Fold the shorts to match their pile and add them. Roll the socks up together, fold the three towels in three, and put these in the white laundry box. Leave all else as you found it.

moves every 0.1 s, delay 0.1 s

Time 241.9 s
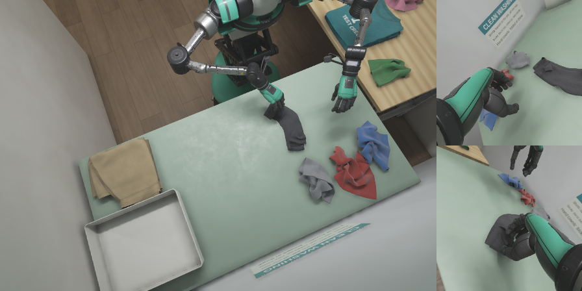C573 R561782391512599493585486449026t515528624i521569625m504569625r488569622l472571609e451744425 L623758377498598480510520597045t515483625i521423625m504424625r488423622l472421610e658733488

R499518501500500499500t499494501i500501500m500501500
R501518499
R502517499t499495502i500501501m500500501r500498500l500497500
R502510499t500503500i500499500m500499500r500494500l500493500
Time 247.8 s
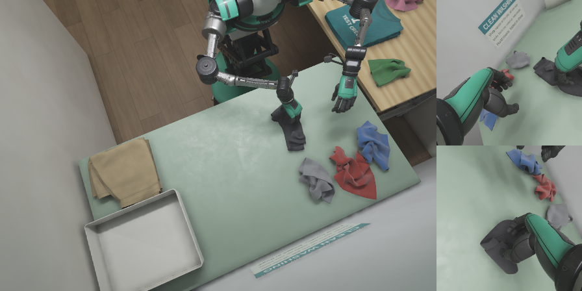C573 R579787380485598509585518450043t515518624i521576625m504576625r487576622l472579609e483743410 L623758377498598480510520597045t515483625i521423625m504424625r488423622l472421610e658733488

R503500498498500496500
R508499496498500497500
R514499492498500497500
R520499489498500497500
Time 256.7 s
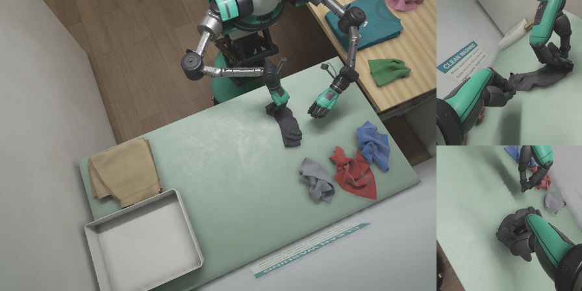C573 R565784394486598511578518440002t517544621i522561625m505561625r488556621l473558609e468742415 L605777377475593472563537568000t514451622i523450625m503450625r488450622l473447609e654753485

R506495494508500511500i498480492 L523501524494503507500t501503500i499501500e514511531
R506496494508500511500 L521501524494503507500
R506496494509500511500r500499500 L517501521494502507500
R507498494508500511500 L513501517494502506500t500499500
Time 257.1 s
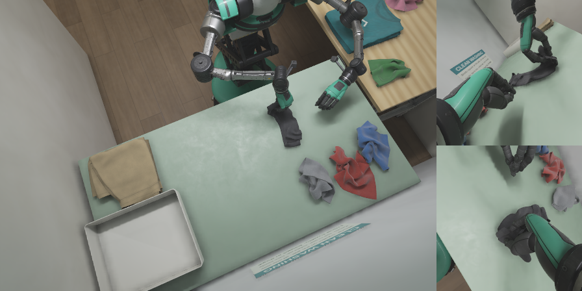C573 R567782392471593522574537444002t517544622i521561625m505561625r488555621l473557609e479740411 L614777387465587465561550561000t514456622i522448626m503449625r488450622l473447609e660759499

R507500494507500509500 L509501512496502504500m501500500
R506503493505500507500 L505500509
R506504493505500507500 L502500507
R507507493504500507500 L501500506m500501499
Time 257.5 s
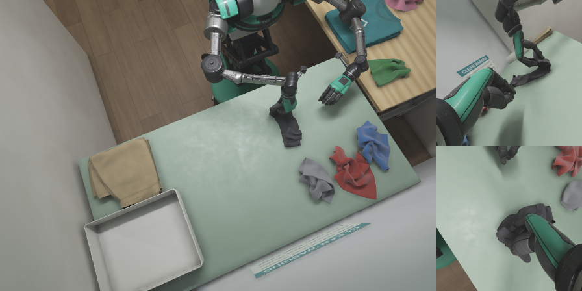C573 R569782390459585532568552448002t517544622i521561625m505561625r488555622l473557609e491738409 L618777392459582460560557557000t513456623i522449626m504449626r488450622l473447609e662762506

R508509493504500506500 L502500505
R508510493504500506500 L502500503
R505506496503500504500
hold
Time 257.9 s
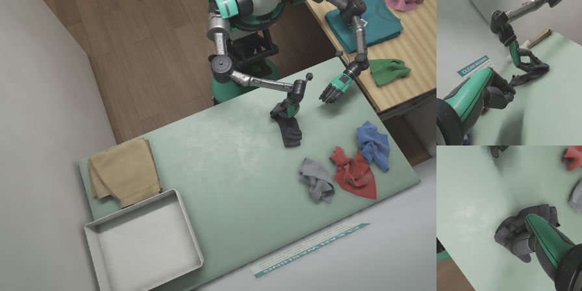C573 R572785387451579537563561452002t517544622i521561625m505561625r488555622l473557609e501739409 L619777394459582460560557557000t513456623i522449626m503449625r488450622l473447609e662762507

hold
L499499501
Rm500490496
R500500500499500499500
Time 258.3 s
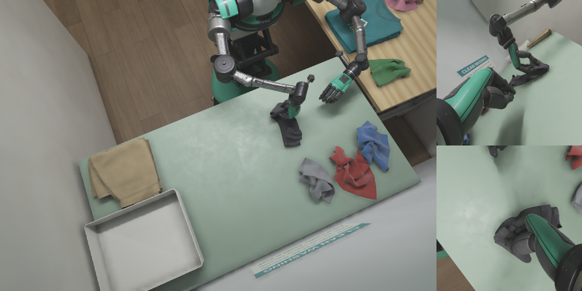C573 R573786387450578538562563453002t517544622i521561625m505561625r488555622l473557609e502739410 L619777394459582461560557557000t513456623i522449626m503449625r488450622l473447609e662762507

R501501499495500494500
R502501499491500489500e476500499
R502501499490500486500t501516492i499485495m500493497r500502500l499502500
R501501500490500487500t499498499i500496498m500500498r500507500l500506500
